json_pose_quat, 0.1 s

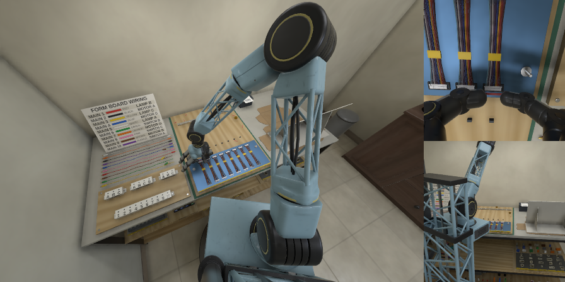R 426 335 48, 0 1 -100, -48 88 1, 19, tips 0 -23 157, 30 115 164, 0 19 160, -30 115 164. Base. Head 7 54. Camera 13 212 827, 59 7 -81, 12 -99 0
{"arm": {"position": [0.426, 0.335, 0.048], "rotation": [0.001, -0.248, 0.969, 0.007], "gripper": 0.019, "thumb": [0.000, -0.023, 0.157], "index": [0.030, 0.115, 0.164], "middle": [0.000, 0.019, 0.160], "ring": [-0.030, 0.115, 0.164]}, "base": [0.000, 0.000, 0.000], "head": [0.118, 0.938]}

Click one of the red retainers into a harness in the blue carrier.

{"arm": {"position": [0.426, 0.334, 0.039], "rotation": [0.001, -0.247, 0.969, 0.007], "gripper": 0.017, "middle": [0.000, 0.018, 0.159]}}
